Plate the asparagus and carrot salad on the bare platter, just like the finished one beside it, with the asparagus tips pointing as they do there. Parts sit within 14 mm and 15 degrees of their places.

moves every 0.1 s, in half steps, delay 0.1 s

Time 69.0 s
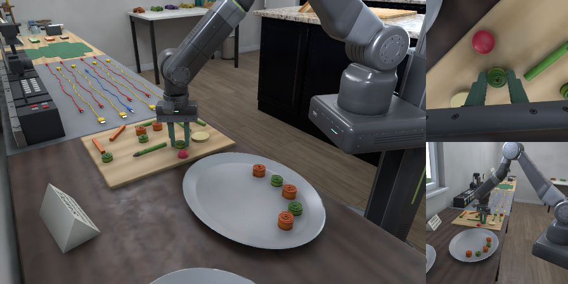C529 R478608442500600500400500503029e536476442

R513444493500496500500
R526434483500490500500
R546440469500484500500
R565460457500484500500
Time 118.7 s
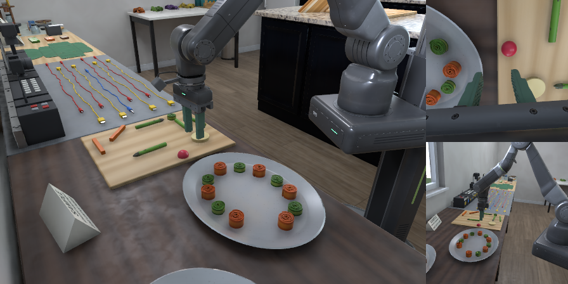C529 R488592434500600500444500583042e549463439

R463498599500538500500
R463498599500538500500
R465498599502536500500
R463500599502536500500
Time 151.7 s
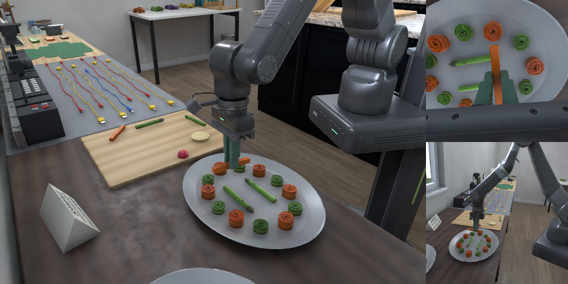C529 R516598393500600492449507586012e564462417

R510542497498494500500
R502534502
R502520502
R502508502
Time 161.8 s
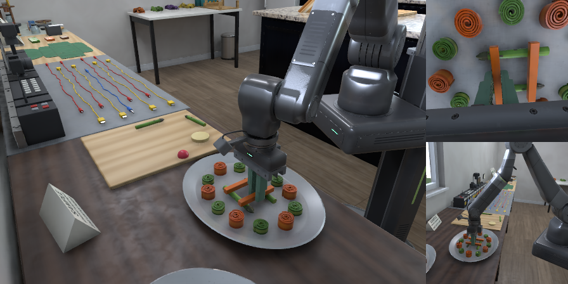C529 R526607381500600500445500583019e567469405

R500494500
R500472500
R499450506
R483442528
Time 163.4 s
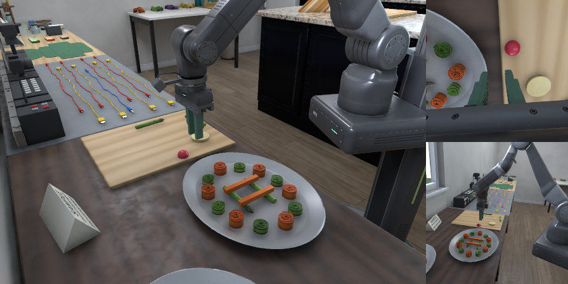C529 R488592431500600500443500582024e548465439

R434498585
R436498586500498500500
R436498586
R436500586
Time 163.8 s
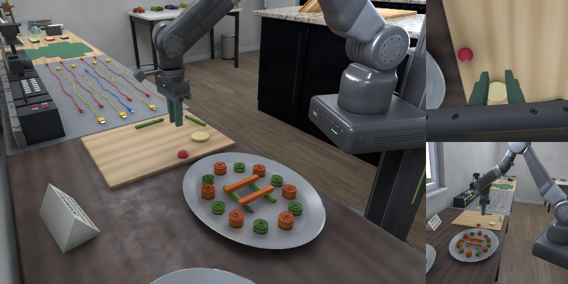C529 R473592450501600500443501582024e539470449

R436502586
R437504584
R437508582
R446512573
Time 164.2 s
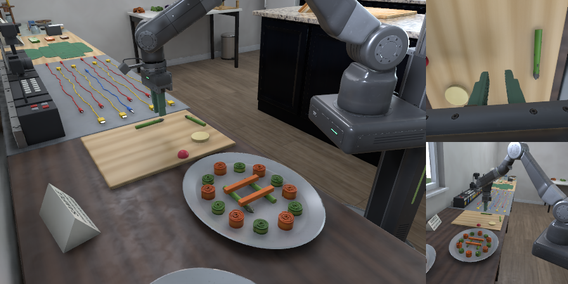C529 R458593469501600500443501582024e530479459

R457514560500498502500
R472516537
R486518519
R495510506
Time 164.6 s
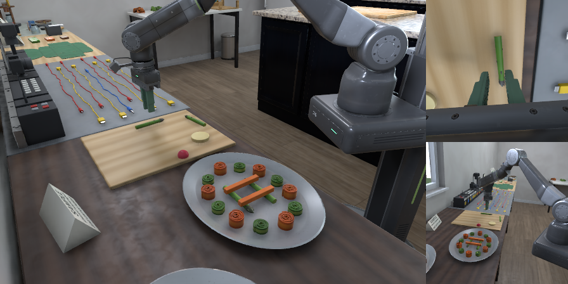C529 R450597480500600499442501581024e525487464

hold
hold
R502498500
hold
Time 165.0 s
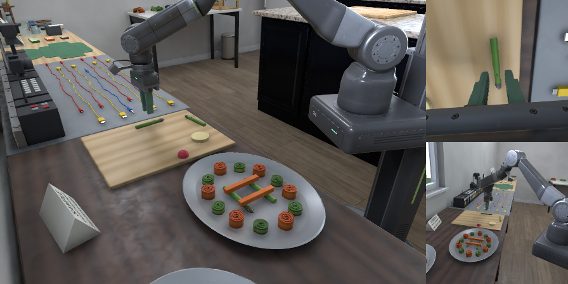C529 R449598481500600499442500581024e524487464

R502498498
R504498496
hold
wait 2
R502512500
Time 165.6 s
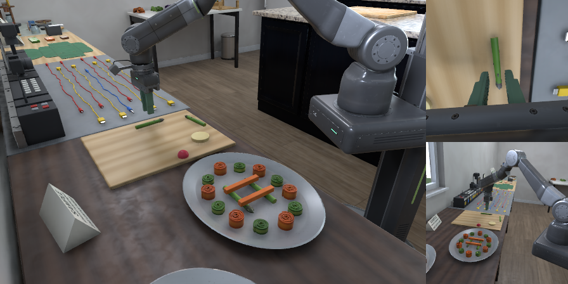C529 R449598480500600500442500581024e525487464

R500528500
R500538500
R502540500
R502534498
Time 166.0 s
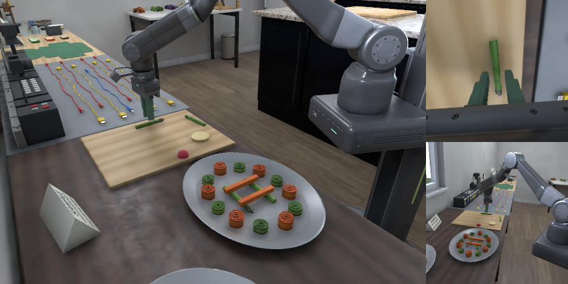C529 R449606480500600499442500581024e522491464

R502524498
R502512500
R502502500
hold
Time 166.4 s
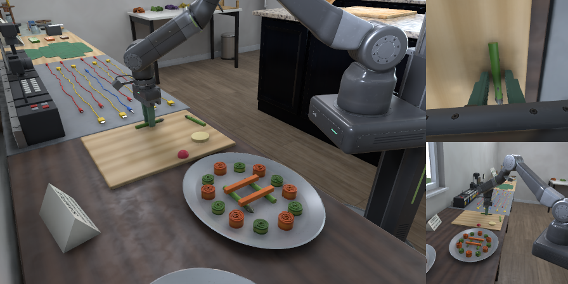C529 R449609480500600499442500581024e521493464

hold
hold
R502498500502500500497
hold
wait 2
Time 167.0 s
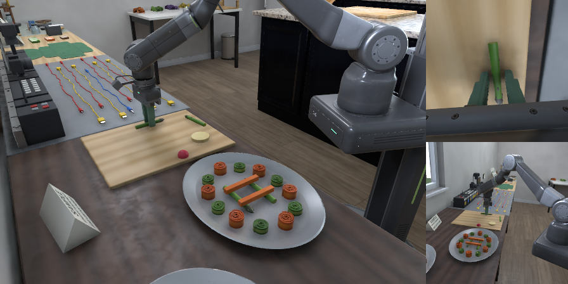C529 R449609480500600500442500581021e521493464

R502498498500500500497
hold
R502498500500500500497
hold
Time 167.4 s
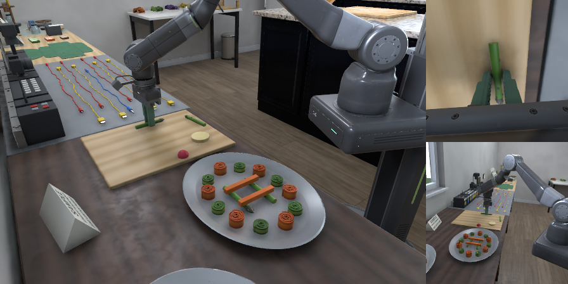C529 R449609480500600500442500581015e521493464

R502498500500500500497
hold
R500498498500500500497
hold
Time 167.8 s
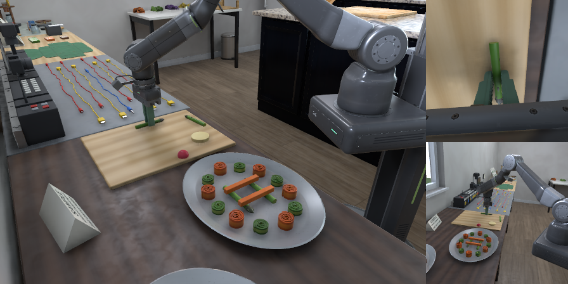C529 R449609480500600500442500581012e521493464

R502494500
R502472500500500500496
R504448496500502500508
R519438478500516500500
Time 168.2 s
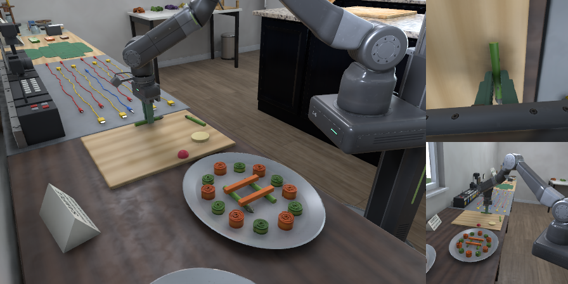C529 R449604480500600500442500582011e523490464

R535440456500532500500
R547452435500538500500
R557470422500538500500
R561482416500538500500
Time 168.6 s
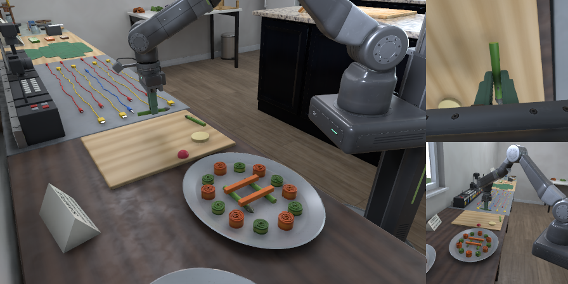C529 R459594467500600500466500594012e531477457

R564488414500538500500
R564492414500538500500
R564496414498538500500
R564498414498538500500
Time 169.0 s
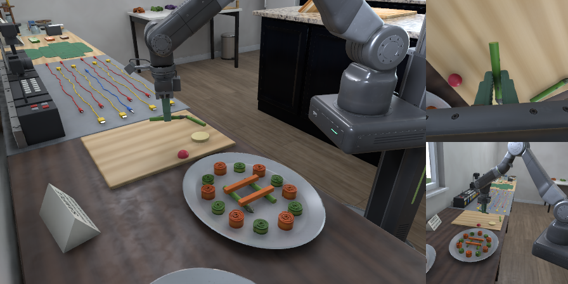C529 R473592448500600500495500600012e540469447

R563498416500540500500
R563498416500540500500
R563500416498538500500
R563498416498538500500
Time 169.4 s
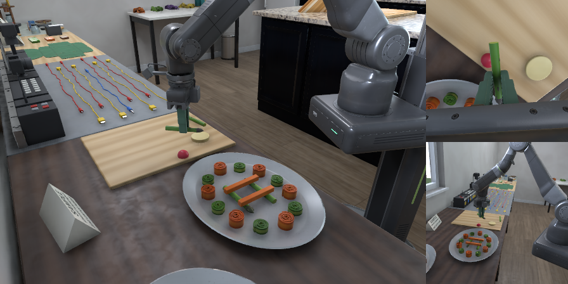C529 R485592431499600501521500598012e547466439

R563498416500538498500
R563500416500538498500
R561500416498540500500
R561500416498540502500
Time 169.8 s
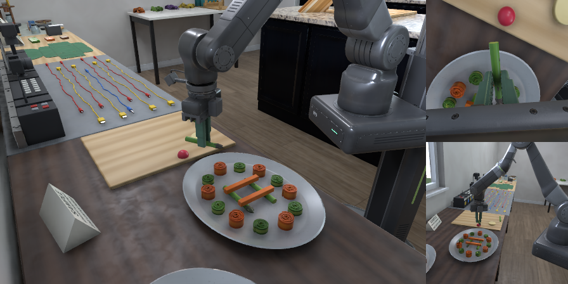C529 R500592410500600501552500585012e557462427

R563502416500538500500
R563506416498538500500
R561512420498538500500
R552520433500536500500
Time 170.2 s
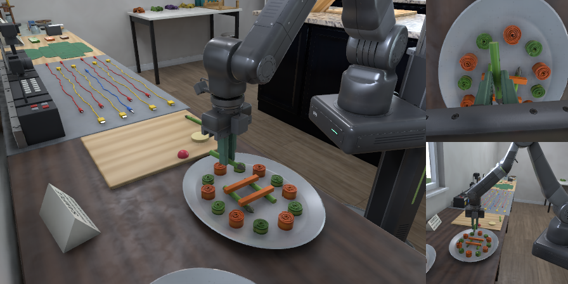C529 R514594391500600500575500567012e565462416

R540528448500530500500
R521536472498518500500
R507538493
R502530502
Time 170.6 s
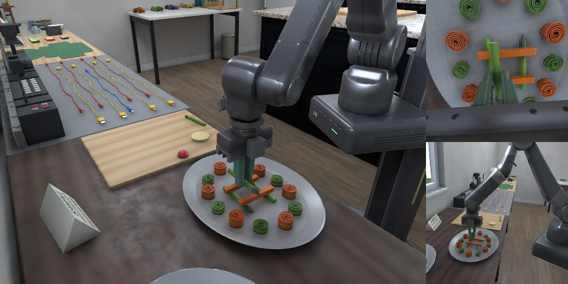C529 R519602383500600500583500555012e565467409

R502520502
hold
hold
hold
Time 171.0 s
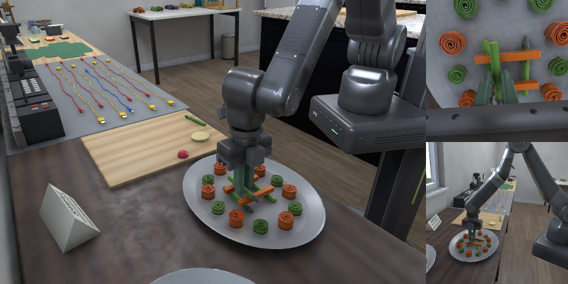C529 R519605384500600500583500555012e564468408

hold
hold
R502500504
hold
R500498504
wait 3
R502498502500500500512
hold
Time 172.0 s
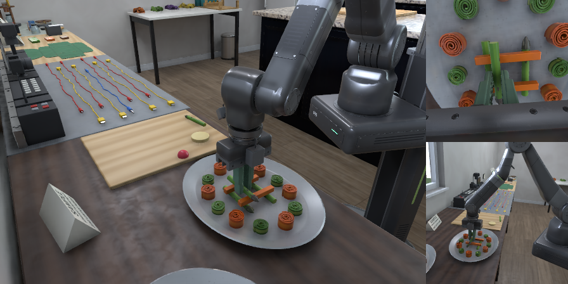C529 R519605384500600500583500555012e564468408

hold
hold
R502484502
R502458502
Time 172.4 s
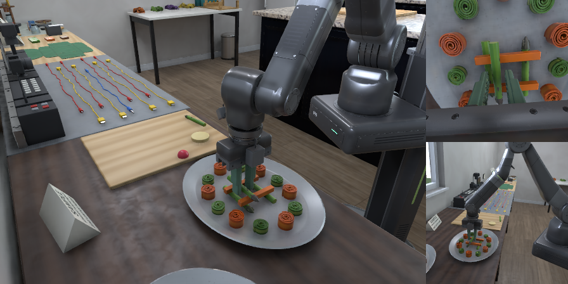C529 R519604384500600500583500555024e564468409

R496446522
R484454557500496500500
R475468586500494500500
R469480599500496500500
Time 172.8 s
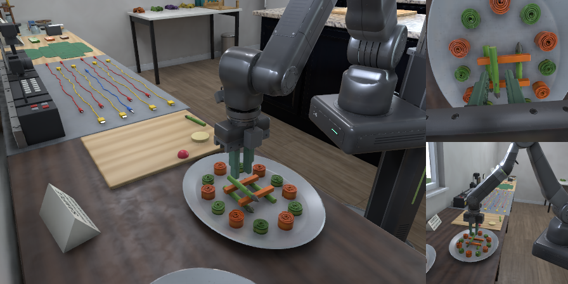C529 R516595392500600500582500557024e566461418

R468490605500496500500
R468494607500494500500
R468496607
R468498605502496500500
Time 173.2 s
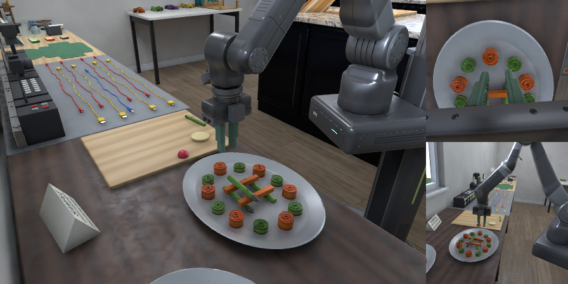C529 R509592415500600499580500560024e560458431

R466498605502494500500
R466498605500494500500
R468498605500496502500
R468498607502496502500
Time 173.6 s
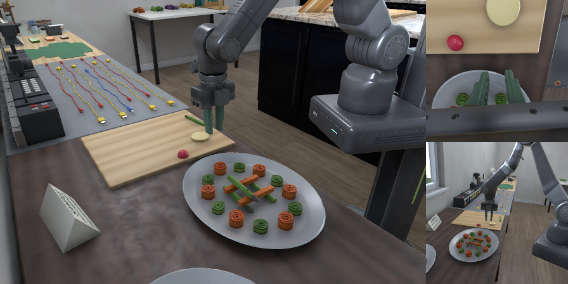C529 R502592438500600499578500563024e555458443

R468500607502494500500
R466502605
R467504603500496500500
R468504605500494500500
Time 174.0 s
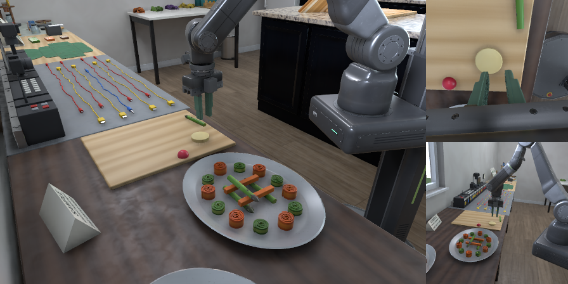C529 R494593462500600500576500565024e548460456

R471508597502494500500
R475512582502496500500
R482516558502498502500
R490520535
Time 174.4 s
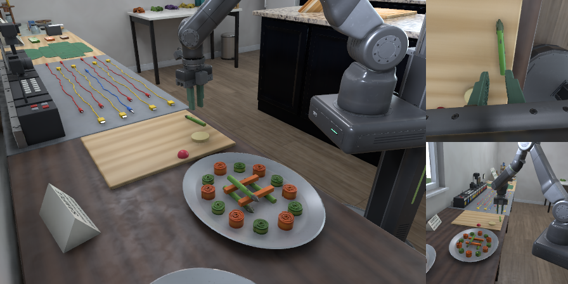C529 R488595482500600500573500568024e543465466

R496516516500498500500
hold
hold
hold
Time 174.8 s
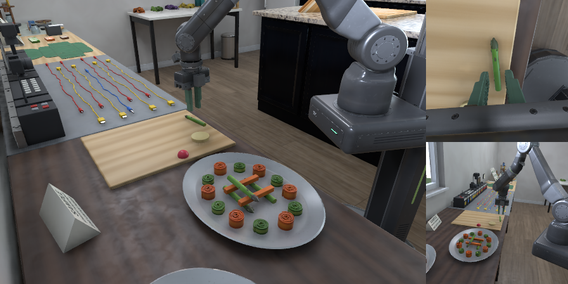C529 R487598485500600500573500569024e541467467

hold
hold
R502498496
hold
hold
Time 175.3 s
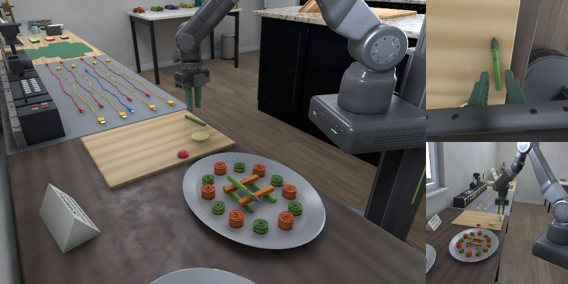C529 R487598485500600500573500569024e541466467

hold
R502512500
R500528500500502500500
R500538500
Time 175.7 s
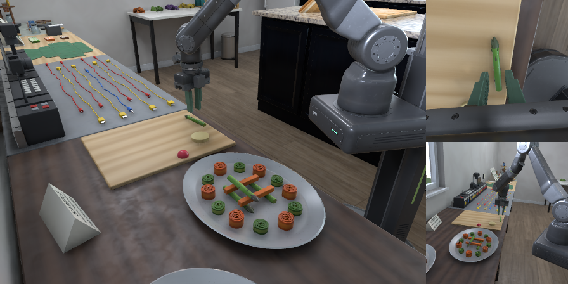C529 R487601485500600500573500568024e539468467

R500542500
R502534500
R502524500
R502512500
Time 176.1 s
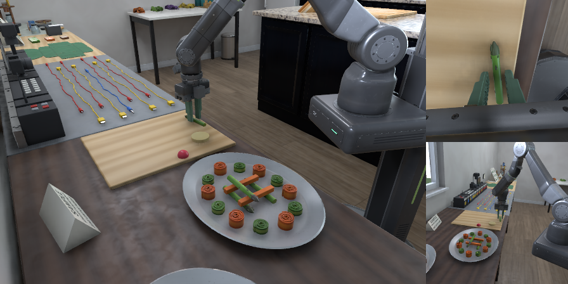C529 R486608485500600500573500568024e535472467

hold
hold
R502498500502500502497
R502498500502500502496
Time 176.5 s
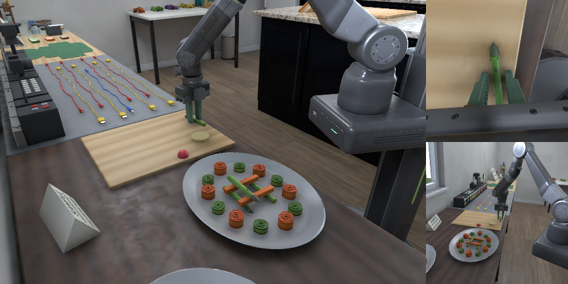C529 R486610485500600500573500568024e535473467

R502498498500500500500
hold
R502498500500500500497
hold
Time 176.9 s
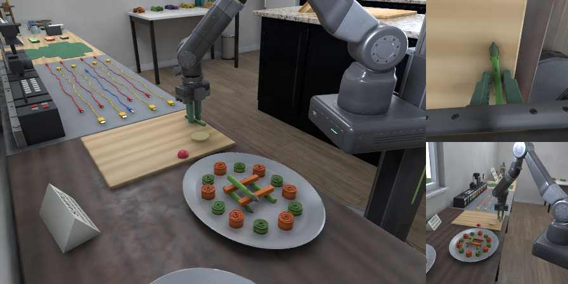C529 R486609485500600500573500568017e535473467

R502498500500500500497
hold
R502500498500500500497
hold
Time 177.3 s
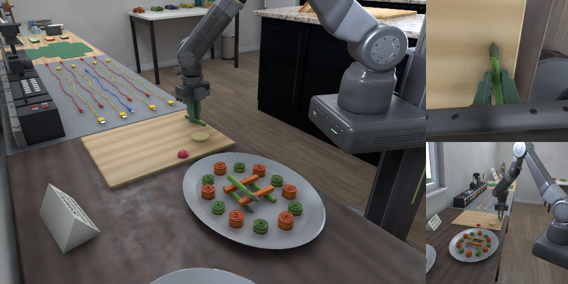C529 R486609485500600500573500568012e535473467

R500494498
R500474500
R502450496
R513438475500502500500
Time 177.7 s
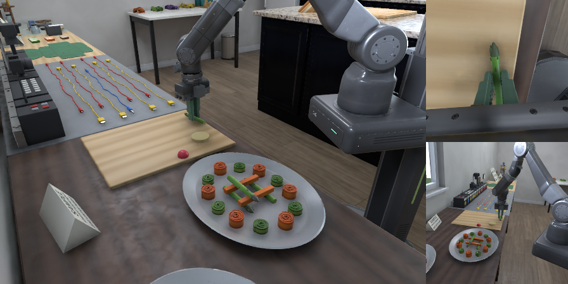C529 R486604485500600500573500568012e538470467

R521440452500504500500
R532454429500504500500
R538470414500504500500
R540482406500504500500
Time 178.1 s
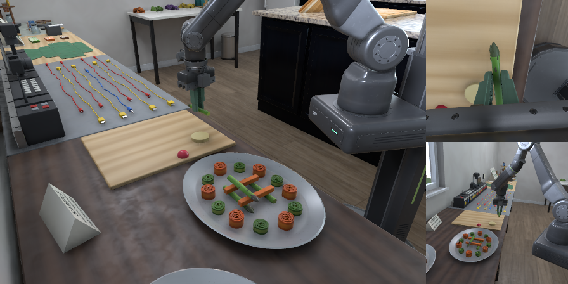C529 R493594470500600500575500566012e547461458

R540488406500506500500
R540492406
R540496406498504500500
R540498406498504500500
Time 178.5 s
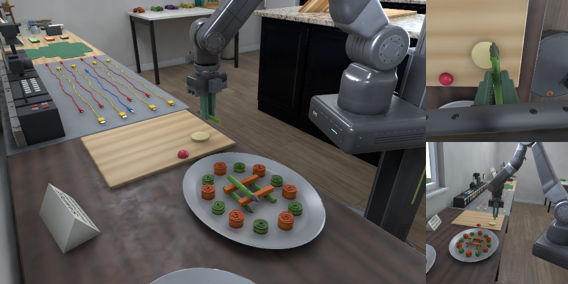C529 R500592452500600501577500564012e553458450

R540498406500504500500
R540500406500504500500
R540500406498504500500
R540500406498504500500
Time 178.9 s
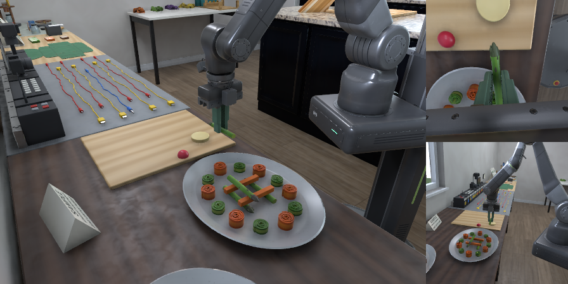C529 R510592428500600501579500561012e561456435

R540500406498504500500
R540500408498504500500
R540502408500506500500
R540506408
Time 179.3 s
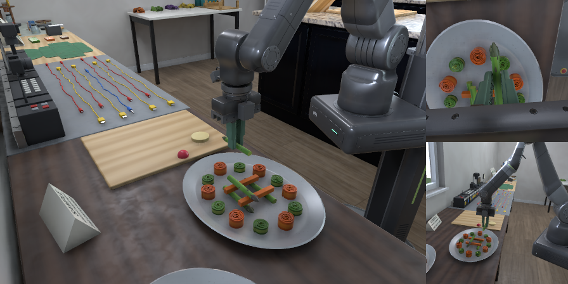C529 R519593407500600501582500558012e567457424

R540512410498504500500
R535520423498504500500
R524530442
R513536471498502500500
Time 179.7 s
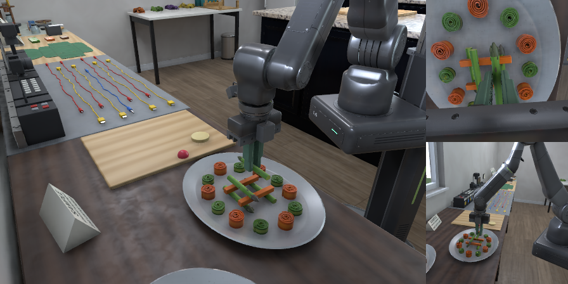C529 R526598389500600501583500556012e570461413

R505538492
R502530502
R502518502
R502506502
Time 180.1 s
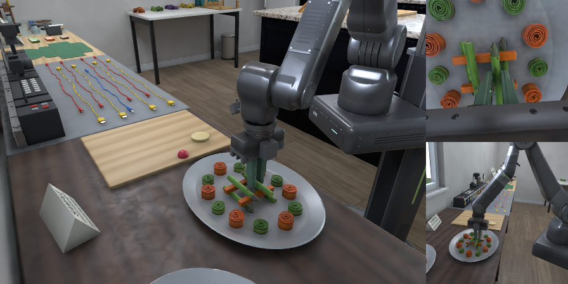C529 R526604388500600500584500555012e568465410

hold
hold
hold
R500500502500500500510
hold
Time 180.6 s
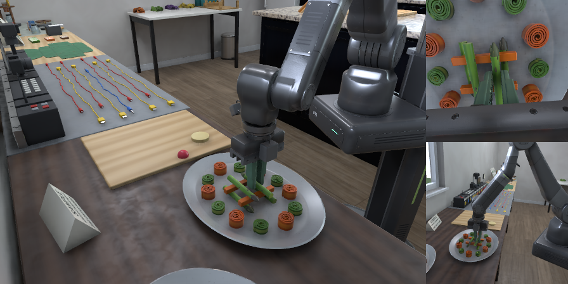C529 R526605388500600500583500555012e567465409

hold
hold
R502500502
hold
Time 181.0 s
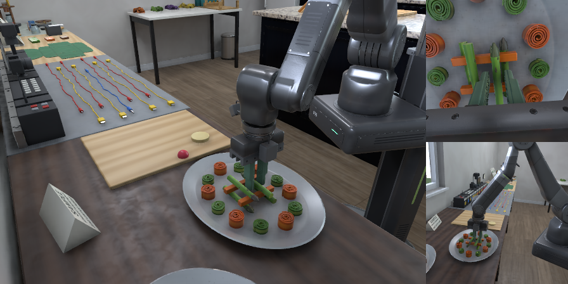C529 R526605388500600500584500555022e567465409

R502494502
R502474502
R499452508
R487448531
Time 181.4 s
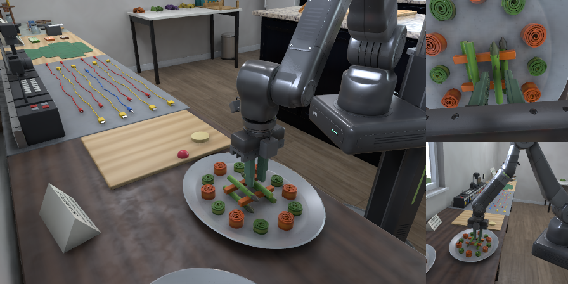C529 R526600389500600500584500555022e569462412

R472458557
R461472578
R456484588
R456492592
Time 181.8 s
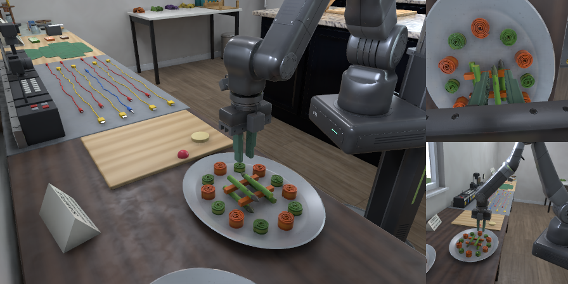C529 R518593404500600500583500555022e567458423

R454494592
R454496592
R456498592
R456500592
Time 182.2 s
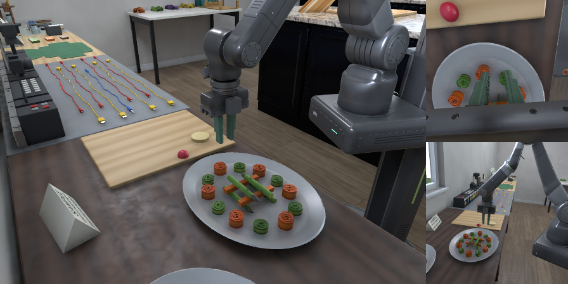C529 R508592424500600500583500555022e560457434

R456502592
R456504592
R456506588
R461512578
